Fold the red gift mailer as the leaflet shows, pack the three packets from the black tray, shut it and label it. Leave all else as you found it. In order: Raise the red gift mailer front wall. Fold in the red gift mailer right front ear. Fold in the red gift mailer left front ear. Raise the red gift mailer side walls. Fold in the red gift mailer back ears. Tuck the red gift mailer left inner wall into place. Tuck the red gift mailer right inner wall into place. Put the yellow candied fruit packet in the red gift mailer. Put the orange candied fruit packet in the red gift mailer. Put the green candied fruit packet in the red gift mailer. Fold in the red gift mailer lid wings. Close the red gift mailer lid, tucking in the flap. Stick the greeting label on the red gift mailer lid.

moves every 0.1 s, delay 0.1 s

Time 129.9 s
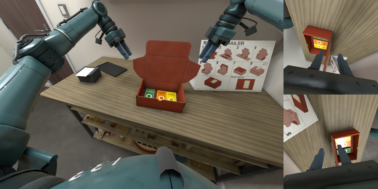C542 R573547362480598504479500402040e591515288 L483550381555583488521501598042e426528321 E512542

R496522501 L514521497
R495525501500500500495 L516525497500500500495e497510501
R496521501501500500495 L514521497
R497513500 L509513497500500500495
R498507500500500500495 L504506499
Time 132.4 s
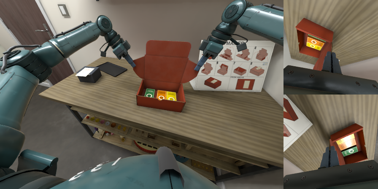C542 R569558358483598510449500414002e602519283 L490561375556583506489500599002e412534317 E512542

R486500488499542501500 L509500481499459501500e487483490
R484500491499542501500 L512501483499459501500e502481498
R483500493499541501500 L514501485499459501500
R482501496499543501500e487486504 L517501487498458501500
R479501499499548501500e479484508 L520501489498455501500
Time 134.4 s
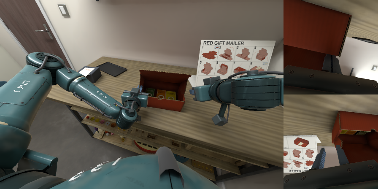C542 R561567330504565576402519489033e620505252 L498578351520514597402501520002e424537322 E512542

R505471509485474484513e493485493
R500468511484473483500e493495510
R496465512482471482500e490502525
R486468513481470482510e478495536
R470475515482471483500
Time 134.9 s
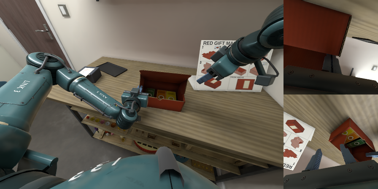C542 R564551335495586551429533438054e617500251 L498578351520514597402501520002e424537322 E512542

R455484517485475485506
R446494517489481489500e446488544
R443501516492485491506e444493539
R442504516493487492500e441498536
R453504513494490494500e450502527
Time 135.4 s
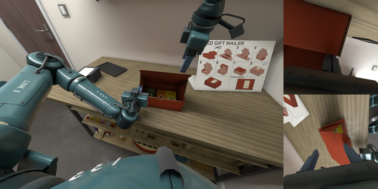C542 R541544343501597525469524408075e591494275 L498578351520514597402501520002e424537322 E512542

R476502507497495497500
R495500502
hold
hold
R499509496
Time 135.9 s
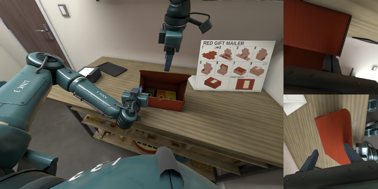C542 R528545347505598520479520404075e578495282 L498578351520514597402501520002e424537322 E512542

R498519491500499500500
R499525489
R499527492
R501529497e504506502
R502528502500500500496e502507504
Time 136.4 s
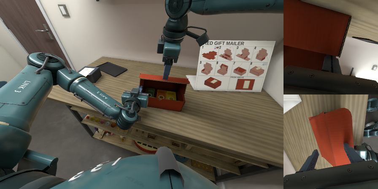C542 R527553343504598520480520404075e581496282 L498578351520513597402501520002e425537322 E512542

R503526507501500500500
R503524510502500499500 L500500500498500500513
R503516508 L500500499
L499500497499500500511
L497498490
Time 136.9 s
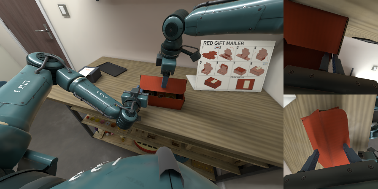C542 R528564345505598521480522404071e581500285 L498578351520514597402501520015e424537322 E512542

L494497481499500500500
L491496473495503501500e492495497
L489496472491507503496e480486493
L486499490488510505500
R500501501 L485503510487510505500
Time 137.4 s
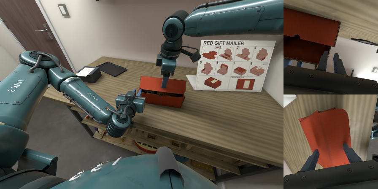C542 R528565345505598521480522404071e581500285 L495576340525522594403501525019e420535320 E512542

L492506521487510505500
L501508522489509504500
L504512514493505502500
L502516505e502504502
L500512500
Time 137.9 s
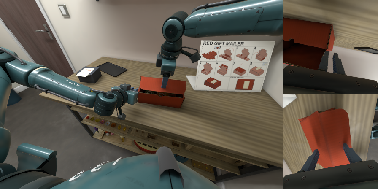C542 R528565346505598521480522404071e581501285 L492580348536542583408500540015e403529311 E512542

hold
hold
L500500498
L500492499498499501500
L502491510499499501500
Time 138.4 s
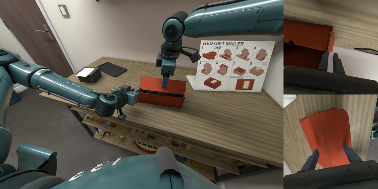C542 R528565346505598521481522404071e581501285 L492581348536541584408500540014e403529312 E512542

L504497522e503494501
L504509518e506501504
L502516506e505508505
L500512500e502507503
R500502501 L499512499
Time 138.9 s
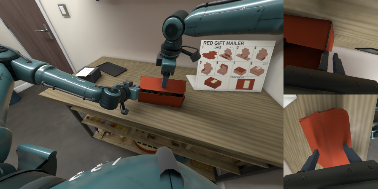C542 R528564346505598522480522404071e581500285 L493580355536541584408500539014e405528313 E512542

R501506505
R502509509501499500496
R502511511503499500500
R501510510504500500500
R500507507503500500500
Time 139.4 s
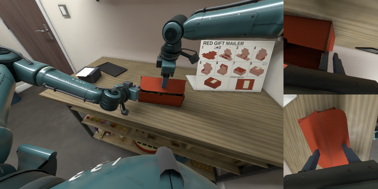C542 R529567348505597523482523405068e581502286 L493580355536539585408501539014e405529313 E512542

hold
hold
hold
R488502504499497501500 L499515498
R476503505497494501500e481504509 L499517498
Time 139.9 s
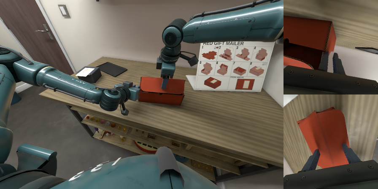C542 R527568349504597524483525404068e580503287 L493580355536539585408501539014e405529313 E512542

R468503507e474503510
R468503509502499500496e474502508
R478503511505500500500
R490504512507500500496
R497505513510500500500
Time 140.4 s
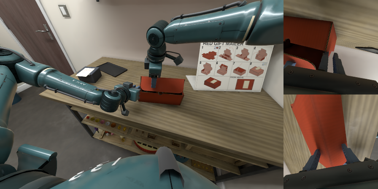C542 R517569352505596526488526404061e571504291 L494580355536538585408501539014e405530313 E512542

R498506512511500500496
hold
R498503505503500501500
hold
R499501504
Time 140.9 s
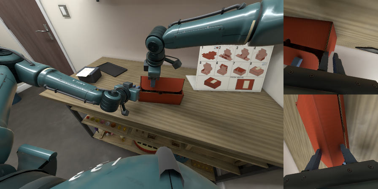C542 R516571355505593537488537408056e571503290 L494580355536538585408501539014e405530313 E512542

R499501504502500500495
R502503506508500500500
R506506507514499499495
R511509504516499498500e505487491
R516514500515500497497
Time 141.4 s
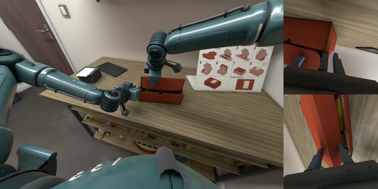C542 R517572356506587549490550414047e573501289 L494580355536538585408501539014e405530313 E512542

R521516497514501498500 L498517498
R524516496510501498509
R520510495493502500500e521512501
R514504494473502502518e526528509
R509503492463501503500e514532514
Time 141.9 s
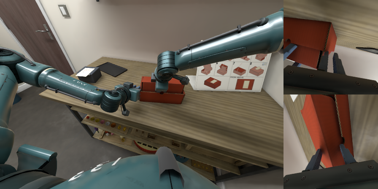C542 R525577353506583555490555417059e578499286 L494580355537537585408502539015e405530313 E512542

R503505490462499504507e497528516 L496516499
R500509490468499504500 L494508499495497504500
R499512493476500503500 L493496499495493504507
R500514496486500501500 L488487493497493503500
R500515498 L484480483e491486490
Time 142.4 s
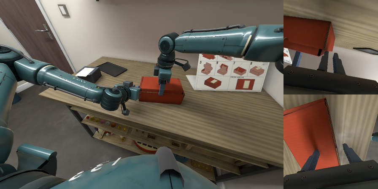C542 R526581347500600501489501401070e578515293 L492578353530542586406501533022e405527312 E512542

R500511499499501500500 L487484483
R501506499500501500495
R506489503
R515469508499500500495e503488494
R529464514e508488493
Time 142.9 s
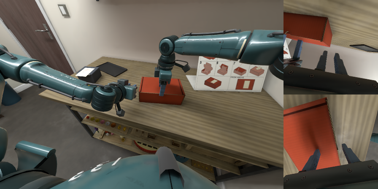C542 R529578349500600500488500401062e578514293 L488574349530542586405500533022e402525310 E512542

R544475518500500500495e515495493
R554486522e517502494
R556489523500500500495e513504496
R556489522e509505498
R555489521501500499495e505506501
